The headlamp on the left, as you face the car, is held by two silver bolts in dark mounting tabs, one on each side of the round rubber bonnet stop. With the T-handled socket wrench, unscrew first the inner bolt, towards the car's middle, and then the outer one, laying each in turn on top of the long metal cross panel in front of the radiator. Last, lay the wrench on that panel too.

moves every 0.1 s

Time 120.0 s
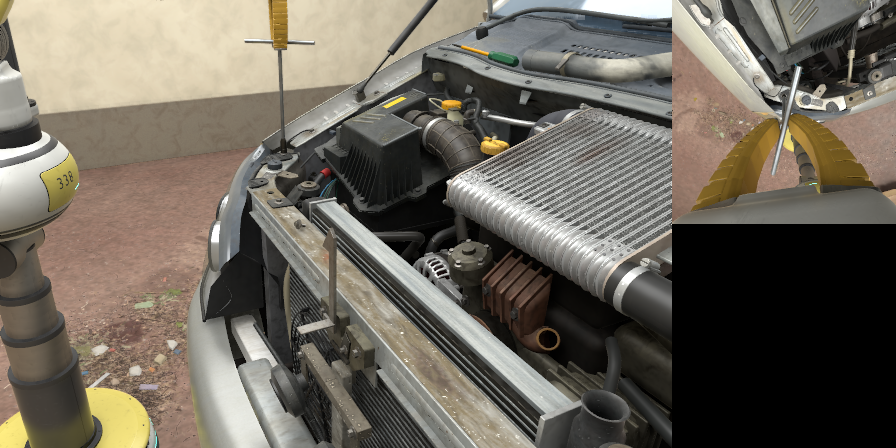C525 R468547587501600500530500405013e365457554

R500499500500442500500
R500499500499442500500
R500500500499441500500
R500500500500441500500
R500500500500442500500
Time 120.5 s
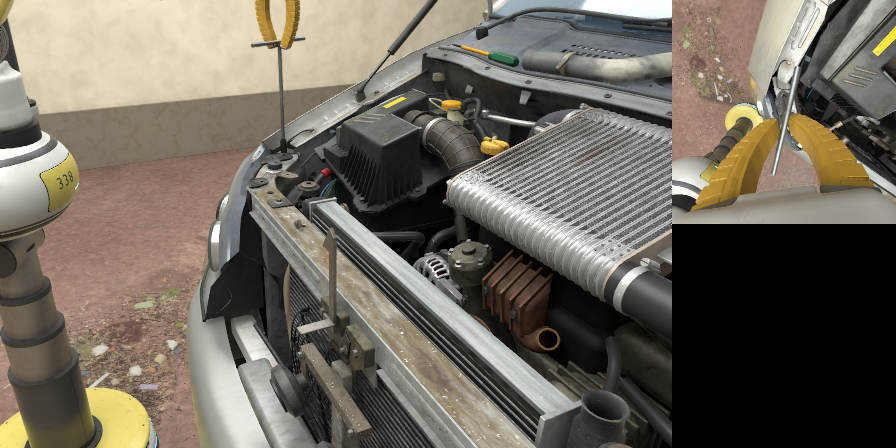C525 R468547587500600500598500479013e365457554

R500500500500442500500
R500500500499442500500
R500500500499441500500
R500500500500441500500
R500499500500443500500
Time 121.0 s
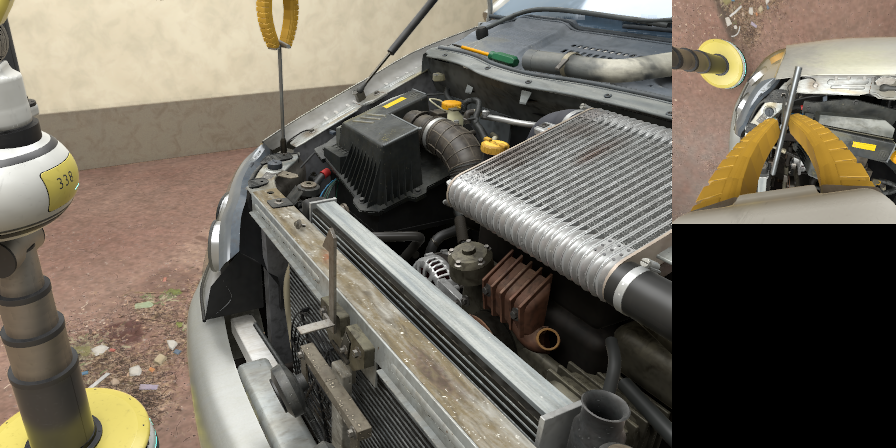C525 R468547587500600500567500574013e365457554

R500499500500443500500
R500500500500441500500
R500500500500445500500
R500500500500466500500
R500500500500486500500
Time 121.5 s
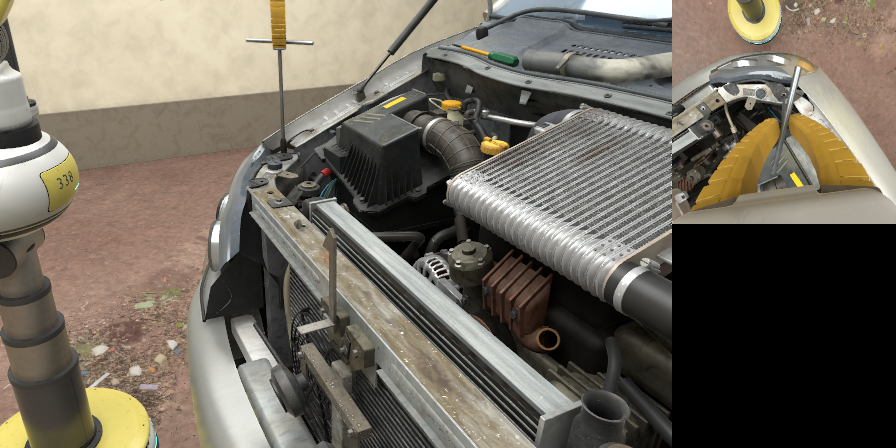C525 R468547587500600500491500600013e365457554

hold
R500500500500500500500
R500500500500502500540
R500500500500512500540
R500498500500522500540
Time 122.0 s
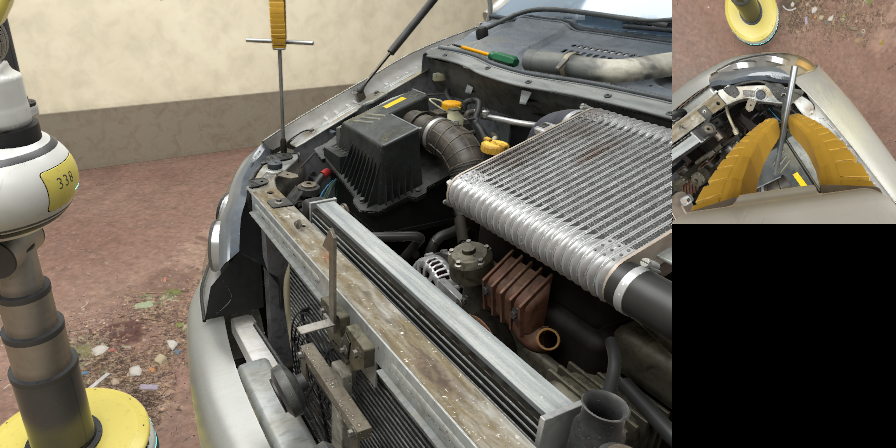C525 R468547587500600500501500600012e365457554

R500488500500524500540
R500480500500524500540
R499484500500536500533
R499495500500548500500
R500500500500556500500
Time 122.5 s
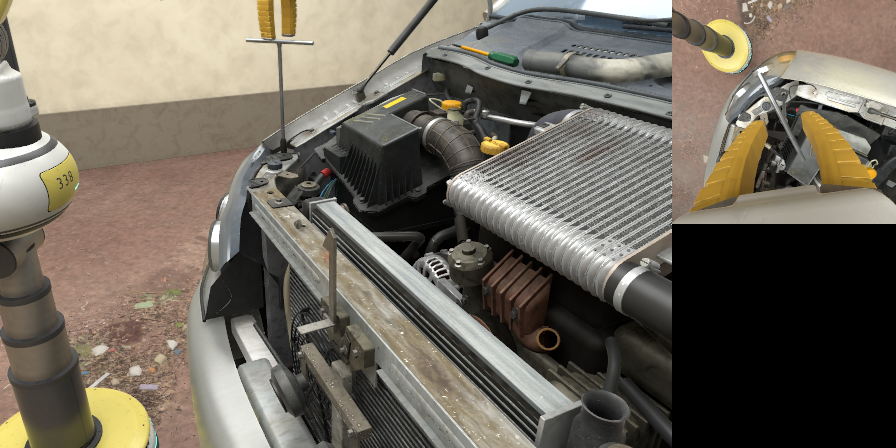C525 R468541587500600500562500578054e364456553

R501500500500557500500
R500500500500557500500
R500500500500558500500
R500500500500557500500
R500500500500557500500
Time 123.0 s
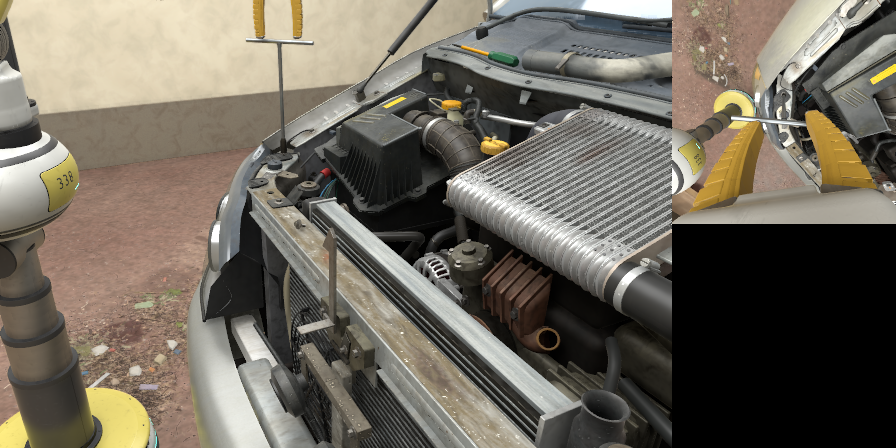C525 R468541587500600500599500487065e364456554

R500500500500557500500
R500500500500558500500
R500500500500558500500
R500500500500558500500
R500500500500557500500
